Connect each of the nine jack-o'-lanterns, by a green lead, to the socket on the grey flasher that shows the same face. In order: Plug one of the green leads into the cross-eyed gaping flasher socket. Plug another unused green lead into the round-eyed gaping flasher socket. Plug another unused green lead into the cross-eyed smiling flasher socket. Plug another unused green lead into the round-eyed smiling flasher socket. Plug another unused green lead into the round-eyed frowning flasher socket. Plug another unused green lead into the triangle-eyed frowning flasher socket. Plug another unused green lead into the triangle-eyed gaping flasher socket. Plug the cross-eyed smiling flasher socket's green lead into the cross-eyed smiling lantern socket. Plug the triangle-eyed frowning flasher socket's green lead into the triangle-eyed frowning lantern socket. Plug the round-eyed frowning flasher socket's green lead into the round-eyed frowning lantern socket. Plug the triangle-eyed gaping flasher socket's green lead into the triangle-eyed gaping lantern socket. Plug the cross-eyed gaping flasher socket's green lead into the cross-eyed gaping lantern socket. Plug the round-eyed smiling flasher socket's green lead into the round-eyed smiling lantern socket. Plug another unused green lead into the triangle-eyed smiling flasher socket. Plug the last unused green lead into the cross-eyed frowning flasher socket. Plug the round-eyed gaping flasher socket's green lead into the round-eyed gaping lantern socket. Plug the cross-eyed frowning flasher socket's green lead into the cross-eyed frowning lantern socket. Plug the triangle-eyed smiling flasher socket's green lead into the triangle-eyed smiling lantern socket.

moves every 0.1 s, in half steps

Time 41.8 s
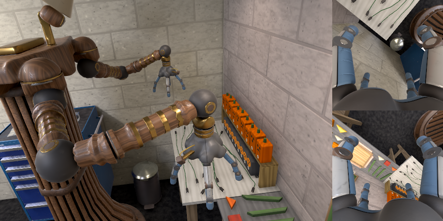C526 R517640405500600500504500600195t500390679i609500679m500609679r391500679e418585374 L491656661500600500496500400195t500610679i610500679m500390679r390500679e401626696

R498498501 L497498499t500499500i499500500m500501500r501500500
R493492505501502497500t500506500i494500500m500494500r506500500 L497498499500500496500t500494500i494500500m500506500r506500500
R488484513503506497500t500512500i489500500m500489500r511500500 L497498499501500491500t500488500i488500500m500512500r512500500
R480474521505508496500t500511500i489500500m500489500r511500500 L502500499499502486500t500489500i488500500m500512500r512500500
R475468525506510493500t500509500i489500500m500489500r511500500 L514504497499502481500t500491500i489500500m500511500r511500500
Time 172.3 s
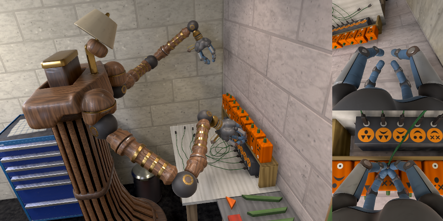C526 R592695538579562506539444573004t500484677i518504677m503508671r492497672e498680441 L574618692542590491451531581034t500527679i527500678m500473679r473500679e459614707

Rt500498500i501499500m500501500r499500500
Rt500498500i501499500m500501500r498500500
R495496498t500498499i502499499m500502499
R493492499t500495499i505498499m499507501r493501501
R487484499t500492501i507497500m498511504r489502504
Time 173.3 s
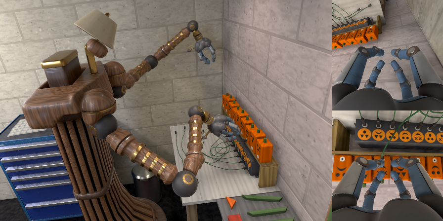C526 R578688544578561513532444577033t500473679i527500679m500526678r474500678e499678439 L574618692542590491451531581034t500527679i527500678m500473679r473500679e459614707

R426504558501470502500r498501501e493510499
R432514568501470502500m500501501e496512506
R440522576501468502500e501512514
R447524582501468502500e505510517
R454526583501468502500e507508523
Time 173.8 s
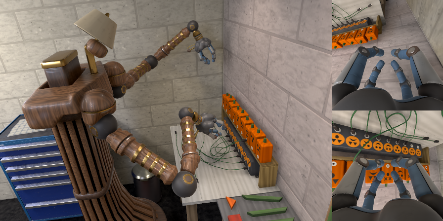C526 R561693566570562535508444583034t500473679i527500679m500527679r473500679e499681442 L574618692542590491451531581034t500527679i527500678m500473679r473500679e459614707

R458526584501468502500e510506526
R461528585501468502500e511506528
R461530587503468501500e513502532
R461528587503468501500
R463528586501466502500
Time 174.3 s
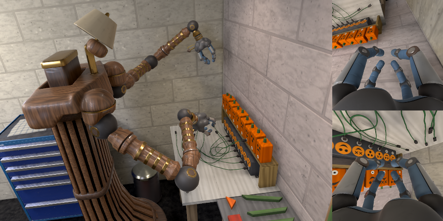C526 R550701591556563554484444582034t500473679i527500679m500527679r473500679e502682451 L574618692542590492451531581034t500527679i527500678m500473679r473500679e459614707

R463528586501466502500
R465528585500468500500
R465528585500468500500e523488547
R463528586503468501500e524484549
R464528588503468501500e523482553
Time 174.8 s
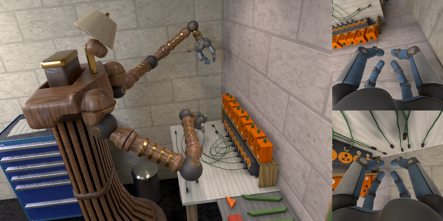C526 R539710616536564568461444573034t500473679i527500679m500527679r473500679e508679463 L574618692542590492451531581034t500527679i527500678m500473679r473500679e459614707

R464530588501468502500
R468530586500468500500
R471532583500470500500
R477534576501472502500
R484534567501474502500
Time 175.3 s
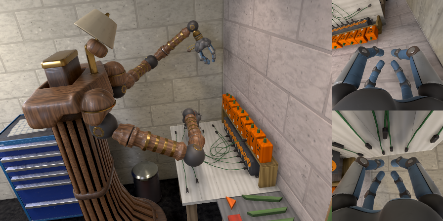C526 R530720640515565575442444560034t500473679i527500679m500527679r473500679e513674481 L574618692542590492451531581034t500527679i527500678m500473679r473500679e459614707

R491534553500478500500e513476555
R497530540502484499500e510480546
R500524528502490499500
R501518519
R501508508
